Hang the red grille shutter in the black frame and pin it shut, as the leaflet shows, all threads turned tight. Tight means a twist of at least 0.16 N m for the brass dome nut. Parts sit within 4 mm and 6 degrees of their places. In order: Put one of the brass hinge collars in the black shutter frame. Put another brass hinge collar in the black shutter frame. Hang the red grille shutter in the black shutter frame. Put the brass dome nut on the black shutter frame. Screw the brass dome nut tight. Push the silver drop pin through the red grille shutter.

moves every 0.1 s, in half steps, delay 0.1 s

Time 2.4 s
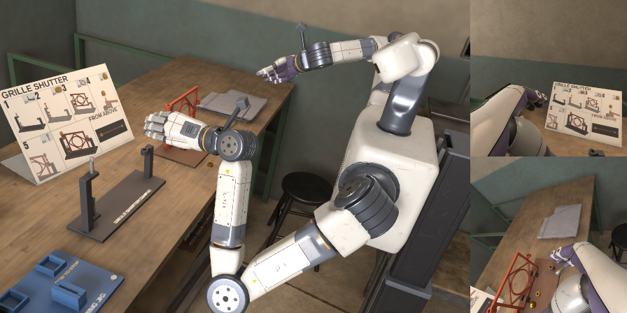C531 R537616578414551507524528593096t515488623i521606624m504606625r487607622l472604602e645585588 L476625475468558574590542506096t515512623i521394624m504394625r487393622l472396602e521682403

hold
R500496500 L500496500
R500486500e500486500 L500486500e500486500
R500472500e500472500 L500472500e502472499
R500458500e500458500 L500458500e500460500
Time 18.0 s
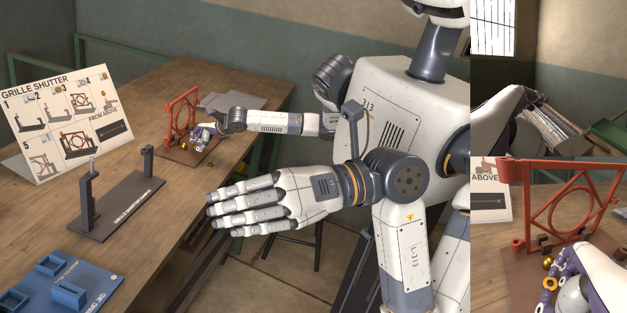C531 R487694570455587478455500589009t518529606i518562607m506544566r490542558l478541553e603644552 L511589362422558524554542573096t515512623i521394624m504394625r487393622l472396602e595646349

R499484387500482500500t499500500i500497499e511514479
R492484385500482500500l501500500
R484482388498482501500m500500501r500500501
R476482389498482501500i500498499l501500501
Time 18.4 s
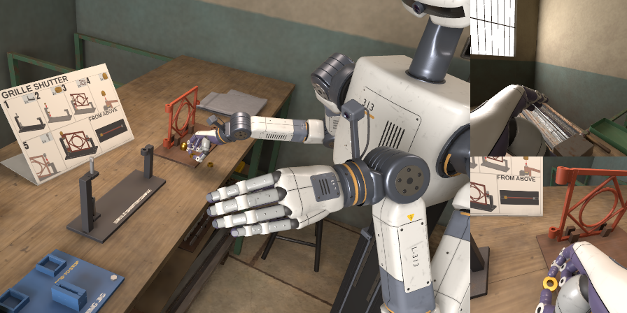C531 R486690546458587473444499583009t517529606i518562608m506544565r490542557l479541552e603648547 L511589362422558524554542573096t515512623i521394624m504394625r487393622l472396602e595646349

R468482392499482498500t500501499l500500501e460524490
R459484396499482498500m500500501r500499501e444524494
R451482397500480500500e433526494
R444482400500482500500e424528487
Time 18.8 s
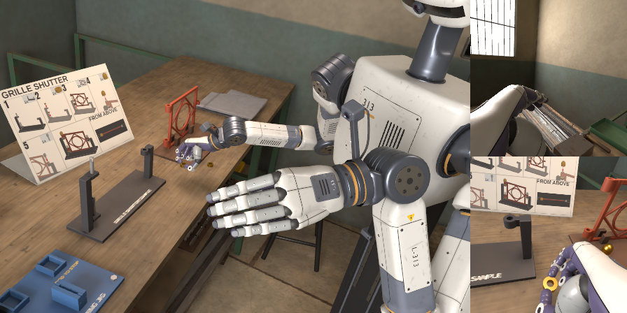C531 R478687525462587468434500575009t517529606i518562608m506544566r490542559l478541553e593654544 L511589362422558524554542573096t515512623i521394624m504394625r487393622l472396602e595646349

R437482404500482500500t501502500i501497499e414528484
R430482409500484500500e406524479
R425482413500484500500
R419482418498484501500
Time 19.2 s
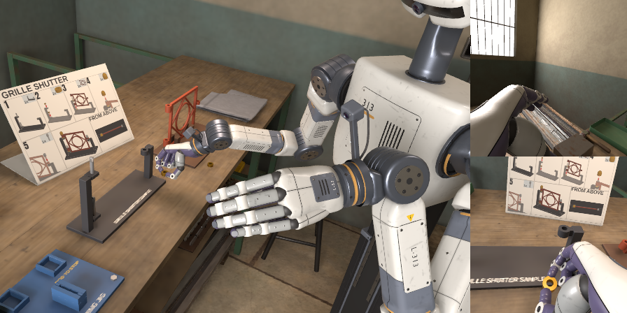C531 R464683505466587464426499567009t518530607i518562608m506544566r490541559l478541553e574659540 L511589362422558524554542573096t515512623i521394624m504394625r487393622l472396602e595646349

R417484425497486499500t499501499i500496499
R411482427500486500500e396502464
R408482431500488500500t499502498i500495498e397496461
R409484433500488500500t500503498m500500499r500501499e402490457
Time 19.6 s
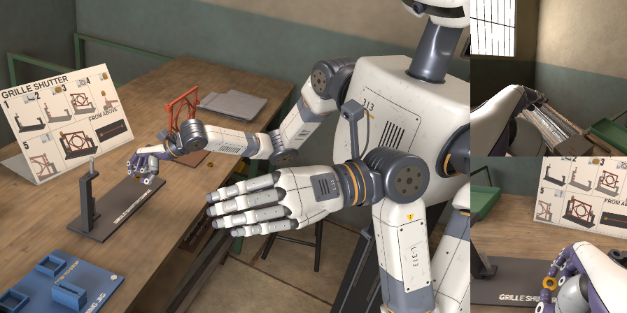C531 R446680490470587460420500560008t518530606i518562608m506544566r490541559l478541553e552660532 L511589362422558524554542573096t515512623i521394624m504394625r487393622l472396602e595646349

R412486434500488500500i501494497m500500498r500501498l500500499
R421490436501490502500t500504498i501493497m500500497l500501498
R437496443498494501500r500501498
R461504455498496501500
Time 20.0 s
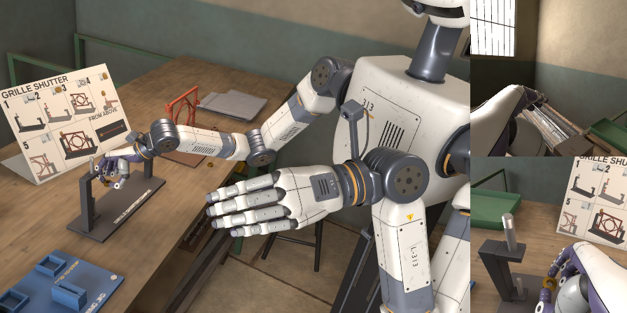C531 R430678477473587458416500554008t518530607i518562608m506544564r490543557l478542551e536657522 L511589362422558524554542573096t515512623i521394624m504394625r487393622l472396602e595646349

R478506470i501493496m500501499
R492504486i501493497
Rt499501499i501495498
Ri501496498m500499502r500500501l501499501
